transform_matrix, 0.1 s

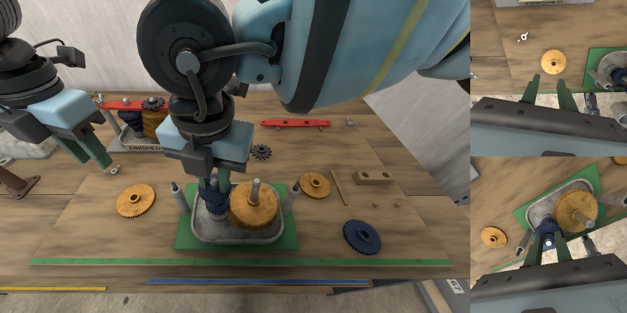R 387 35 140, 0 0 -100, -25 -97 0, 24. L 421 246 163, 0 1 -100, -26 -96 -1, 34. Base. Head 0 49. Camera 220 0 396, 66 0 -75, 0 -100 0
right matrix: 0.967 -0.253 -0.003 0.387 -0.253 -0.967 0.001 0.035 -0.003 0.000 -1.000 0.140; gripper: 0.024
left matrix: 0.965 -0.264 -0.002 0.421 -0.264 -0.964 0.009 0.246 -0.004 -0.008 -1.000 0.163; gripper: 0.034
base: 0.000 0.000 0.000
head: -0.001 0.851

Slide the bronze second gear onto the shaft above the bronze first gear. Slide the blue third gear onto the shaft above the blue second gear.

right matrix: 0.968 -0.252 -0.004 0.386 -0.252 -0.968 0.000 0.035 -0.004 0.001 -1.000 0.118; gripper: 0.000
